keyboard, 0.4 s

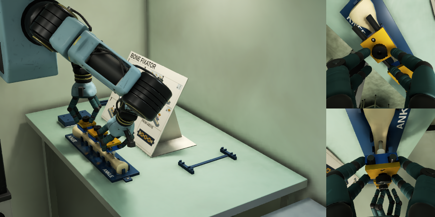R -171 706 1467, -36 80 47, -85 -7 -52, 49, tips 18 -31 131, 19 34 131, -19 29 131, -19 -28 131. L -279 680 1609, 0 100 -8, 100 0 -8, 33, tips 19 24 131, 19 -25 131, -19 -24 131, -19 24 131. Base. Camera 795, 0 37 93, 100 0 0

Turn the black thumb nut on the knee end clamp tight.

R> x15 thumb 0 -1 1 index 0 1 1 middle 0 1 1 ring 0 -2 0 L> d12 w8 q48
